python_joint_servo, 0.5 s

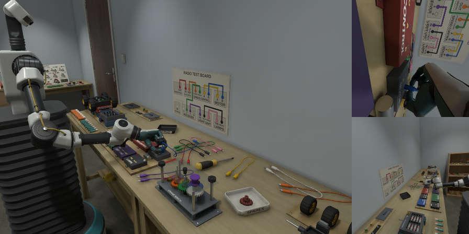R joints -7 43 87 -17 -29 4, 467 -588 47, 28 -79 -55, 95 29 7, 6, tips 17 32 107, 18 60 109, 6 46 63, -10 43 55, -23 42 50. Torso joints 341. Base. Camera -45 -1450 533, 53 79 -31, 82 -57 -3
arm.servo_j([-0.116, 0.759, 1.516, -0.305, -0.501, 0.077])
arm.gripper.move(0.006)
arm.move_thumb(0.017, 0.032, 0.107)
arm.move_index(0.018, 0.060, 0.109)
arm.move_middle(0.006, 0.046, 0.063)
arm.move_ring(-0.010, 0.043, 0.055)
arm.move_little(-0.023, 0.042, 0.050)
torso.move(0.341)
base.move(0.000, 0.000, 0.000)

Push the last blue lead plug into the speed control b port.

arm.servo_j([-0.153, 0.779, 1.601, -0.297, -0.564, 0.092])
arm.gripper.move(0.009)
arm.move_thumb(0.018, 0.030, 0.106)
arm.move_index(0.018, 0.064, 0.107)
arm.move_middle(0.006, 0.043, 0.073)
arm.move_ring(-0.010, 0.040, 0.065)
arm.move_little(-0.021, 0.040, 0.056)
